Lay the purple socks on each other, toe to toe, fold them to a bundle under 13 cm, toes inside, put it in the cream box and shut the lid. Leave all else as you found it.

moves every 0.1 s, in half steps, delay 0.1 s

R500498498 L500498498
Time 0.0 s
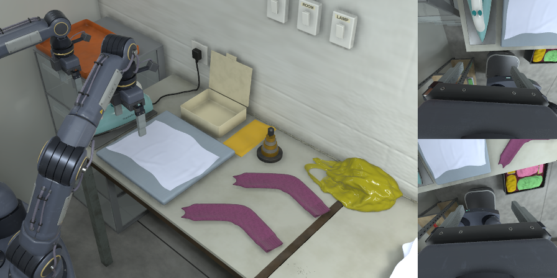C540 R444731536500600500562500422110e416705471 L383753616500600500562500422110e316704578

B504499500
R498500499 B513496500
B526493500
B539490499
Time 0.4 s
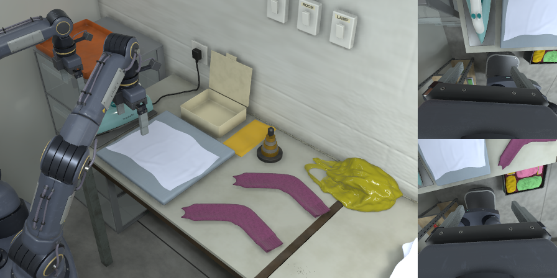C540 R445730537500600500562500422110e418705472 L385753617500600500562500422110e318704579

L504502501 B549487499
B555485499
B558485500
B559485500
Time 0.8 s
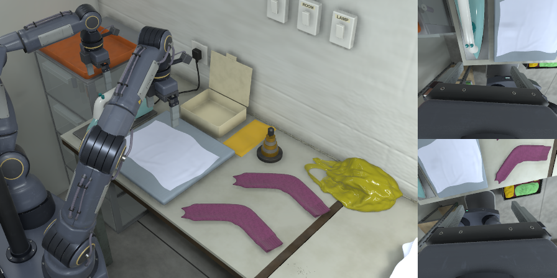C540 R468731547500600500562500422110e437705480 L408754626500600500562500422110e337704587

B556485499
B549486499
B540489500
B530492500
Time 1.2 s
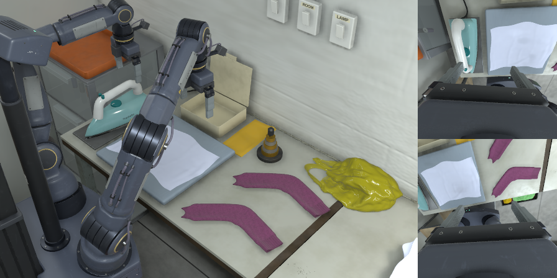C540 R490731556500600500562500422110e459705490 L430754636500600500562500422110e360704597

B517496499
hold
hold
R498498499
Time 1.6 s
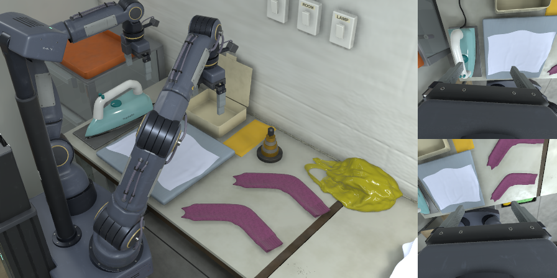C540 R496731559500600500562500421110e467705493 L436753638500600500562500421110e368704601

hold
hold
hold
L498498499
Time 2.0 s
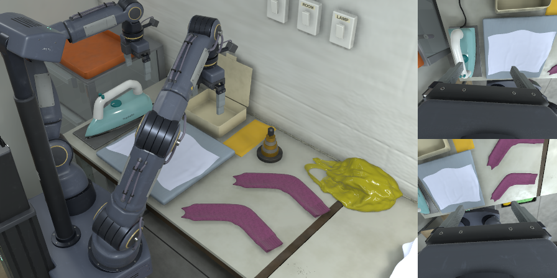C540 R496731559500600500562500421110e467705494 L436753638500600500562500421110e368704601

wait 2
R524522488500488500493 L527514473500508500493
R549546480500474500484 L558530448500516500484
R566562474500466500500 L575540433500520500500
R569566472500462500483 L578542428500520500475
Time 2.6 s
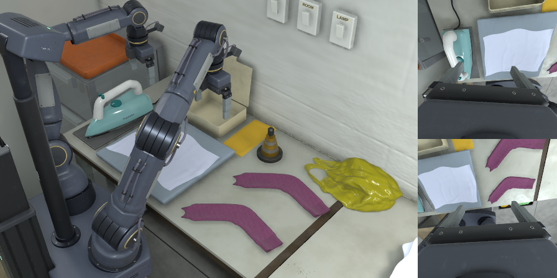C540 R501736557500600500569500428102e469706492 L442757633500600500557500418110e371704601

R571568471500462500500 L579542426500522500500
R573570471502462500492 L581542426500522498491
R573570471502460500500 L582544428500522498500
R571566471500460498491 L580544428500522500492
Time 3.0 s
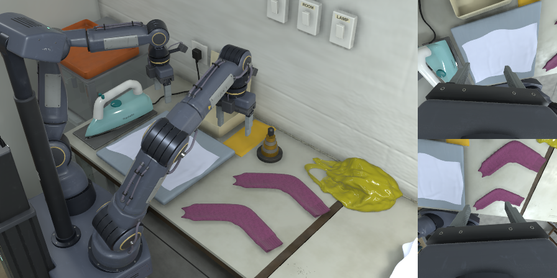C540 R517751551499600500587501451077e473708488 L460766617500600500543500410076e383705602

R572568473500460498500 L580544428500522500500
R572570473500462498491 L582544428500522498491
R572568473500462500500 L580542428500522498500
R572568473500460500492 L581544426500522498491
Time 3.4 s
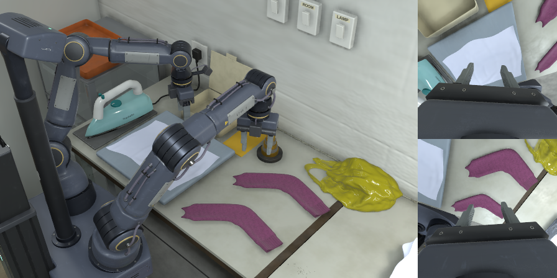C540 R531765545499600500597501475062e479711488 L476775603499600500529500404062e400709601

R572568473501460498500 L580542428500522498500
R571570471501460498490 L580544428500522498491
R571570471500460500500 L580546428500522498500
R568568476500460498496 L576550431500522500496
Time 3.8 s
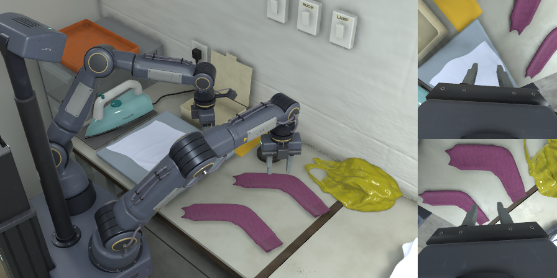C540 R550783538499600500600501509041e489719489 L496786585500600500510500401041e419717595

R568572476500460498500 L575556433500522500500
R566572476500462498497 L571562436500520498497
R559568478500466498500 L564564442500520498500
R547558481500470500500 L556558448501518498500
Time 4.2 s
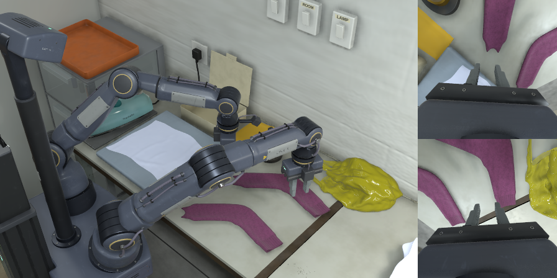C540 R563797533499600500594501534034e500730490 L511797572499600500496500400034e437731586

R536546486500476500500 L542548459501514498500
R526534490500484498500 L529534473500510498500
R511514495501492498500 L514516489
R502502500 L503502497500500498497
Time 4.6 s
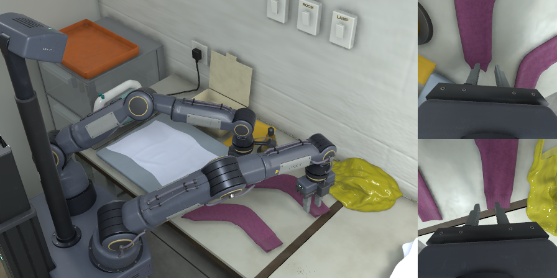C540 R574810529499600500584501554034e506739491 L523810561499600500483500401034e446744577

R498496500 L498496500500500498497
hold
hold
hold
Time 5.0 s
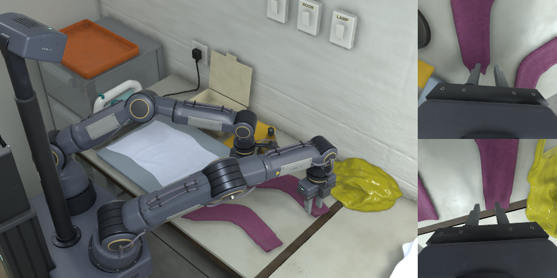C540 R575811529500600500584500555034e507740491 L524810560500600500483500402031e447745577

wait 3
R496494501 L496496499
hold
L496498501
hold
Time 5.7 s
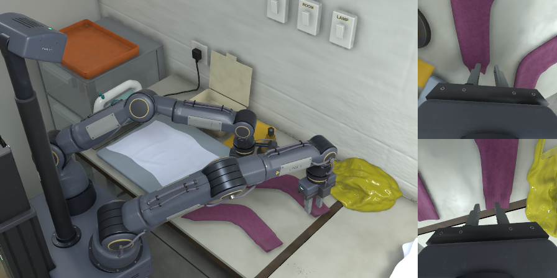C540 R575810529500600500584500554034e506739491 L523810560500600500483500402031e447744577

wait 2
R496502501 L496502501
R497508503 L495506503
R499510502498500500500 L493508506
R499508502 L493510506
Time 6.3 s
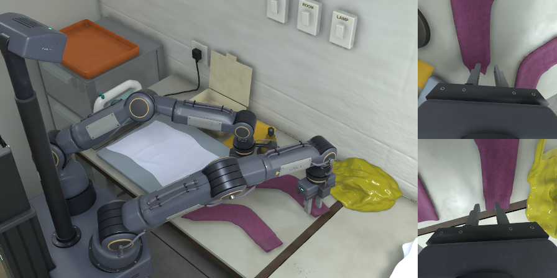C540 R575811529500600501584500554034e507740491 L523811561500600500483500402031e446744577

R497508503500500498500 L495510505
R496508501 L497510503
R498508499 L496508501
R498510500 L496510501
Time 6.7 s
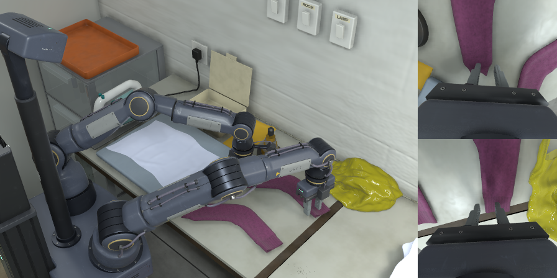C540 R574813530500600500584500554034e507740492 L523813562500600500483500402031e446744578

R498510500 L498510500
R498510500 L498510500
R498510500 L498510500
R498508500 L496510501
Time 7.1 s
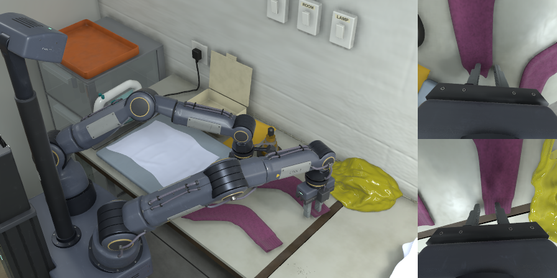C540 R575816530500600500584500554034e507741492 L523816562500600500483500402031e446745579

R498498500 L498498500
hold
hold
R496498499
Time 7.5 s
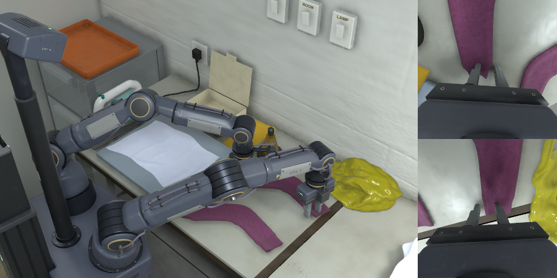C540 R575816530500600500584500554034e508741492 L523816562500600500483500402031e447745579

hold
hold
R500500502500500500484 L497500503500500500487
R503500503500500500473 L497500505500500500476
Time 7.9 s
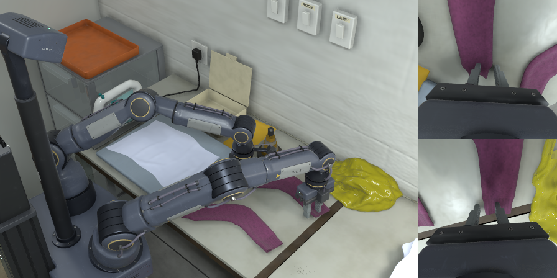C540 R575816530500600500584500554034e507741491 L523816562500600500483500402031e447745579

R503500503 L498500509
R503500503498500500466 L498500509500500500469
R503500505 L500500508
R503500503 L499500506
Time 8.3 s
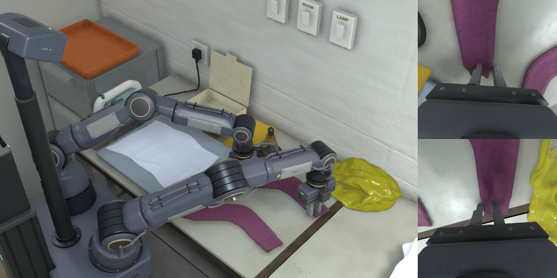C540 R576816530500600500584500554015e508742493 L523816563500600500483500401017e447745579

R500500502
hold
hold
R489480498500494500500 L489480496500504500500
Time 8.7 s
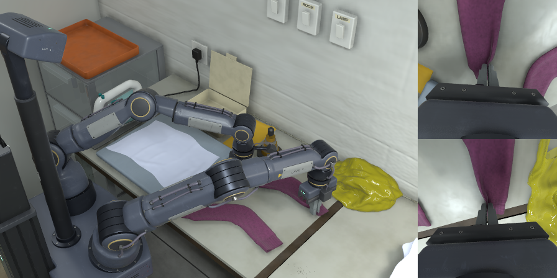C540 R576816531500600499584500554003e509743494 L523816564500600500483500402003e447745579

R480458494502486500500 L480456492500510500500
R471432488502478500500 L470432484500514500500
R463420484500474500500 L462420480498516500500
R450418481500470500500 L451420474498518500500
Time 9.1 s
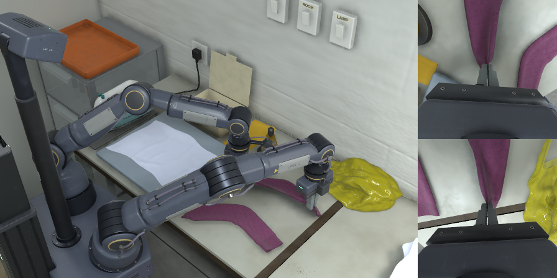C540 R572806529500600500577500564003e505738491 L518806562500600500475500403003e443739580

R439430477500466500500 L439430469500520500500
R429450469500466502500 L425450462500520500500
R420466465500468502500 L418468457500518500500
R422480467500472500500 L421482461500516502500
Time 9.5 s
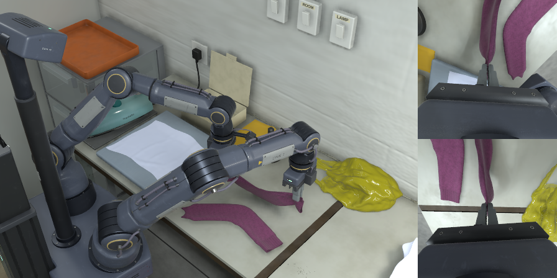C540 R559793523500600500559500581003e495725482 L505793554500600500461500408003e433726581

R432486473500476500500 L430486465500514502500
R459494485500486502500 L459492481498510500500
hold
hold
